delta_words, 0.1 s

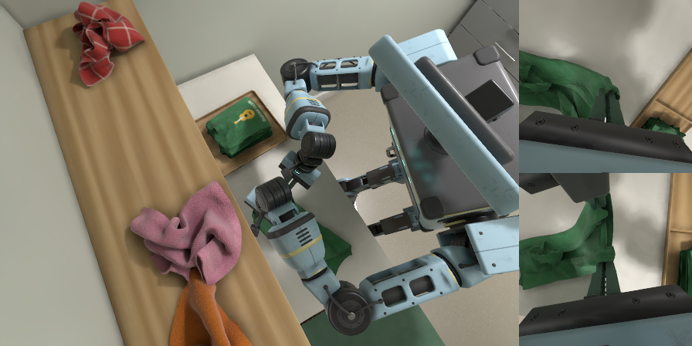R 88 884 276, -34 90 -29, -77 -9 63, 4. L 4 885 189, -15 99 -3, -78 -10 62, 5. Base. Camera 1044, 0 94 35, 100 0 0

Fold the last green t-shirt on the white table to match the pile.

R up 1 close 2 L up 2 tipaway 0 close 2 B500500500
